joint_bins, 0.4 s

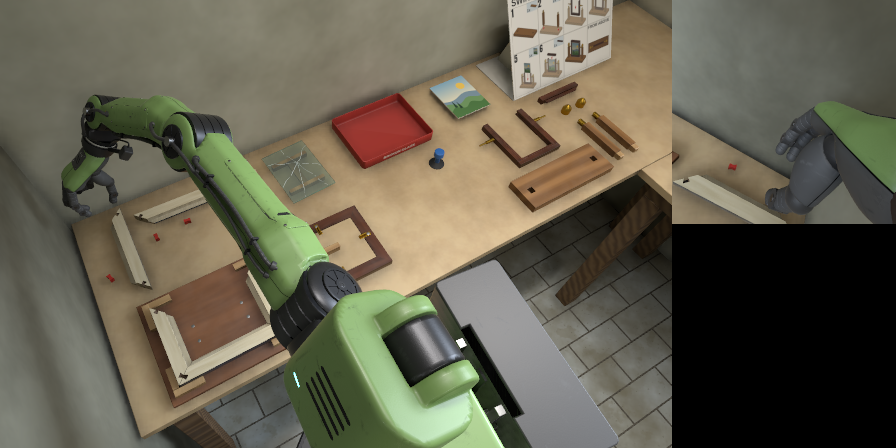R joints -52 102 40 58 100, 378 -693 1032, -1 8 -100, 99 11 0, 42, tips 15 19 124, 24 75 126, 7 75 125, -10 40 66. Torso joints 755. Base. Camera 156 83 1922, -22 -50 -84, -92 39 1

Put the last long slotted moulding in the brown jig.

128 128 126 130 128 112 128 128 128 128 128 128 128 128 128 128 128 128 112 128 128 128
